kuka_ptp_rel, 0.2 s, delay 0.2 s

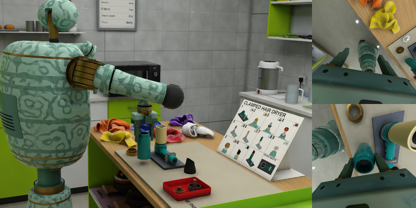R joints 75 42 -90 115 -140 102 -30, 386 -161 128, 0 0 -100, 96 -29 0, 59. L joints 106 63 -97 123 134 -111 111, 376 270 287, -1 0 -100, 26 -96 0, 86. Torso joints 423. Base. Camera -750 -1437 647, 67 71 -21, 73 -68 3

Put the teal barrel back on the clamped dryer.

R: PTP_REL {A1 5.42, A2 0.15, A3 0.70, A4 -0.13, A5 4.72, A6 2.23, A7 -9.07}
R: GRIP(44.9)
L: PTP_REL {A1 0.02, A2 -0.02, A3 0.00, A4 0.04, A5 0.02, A6 -0.01, A7 0.06}
